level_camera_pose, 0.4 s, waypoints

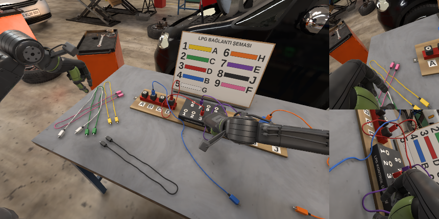R 190 494 353, 23 96 16, -38 -6 92, 12, tips 15 28 124, 15 66 125, 6 43 74, -10 40 66, -21 39 59. L -290 342 460, 16 99 -1, -3 0 -100, 12, tips 15 -28 124, 15 -65 125, 6 -44 74, -10 -40 66, -21 -39 60. Base. Head 12 45. Camera 1377, 0 71 70, 100 0 0
R548623338523596516462494592012t500500500i500500500m500500500r500500500l500500500 L427586365516599499497500400012t500500500i500500500m500500500r500500500l500500500 B500500500 E500500

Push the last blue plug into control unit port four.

R548624338525594524437498577012t501499499l501500499 Lr500500499
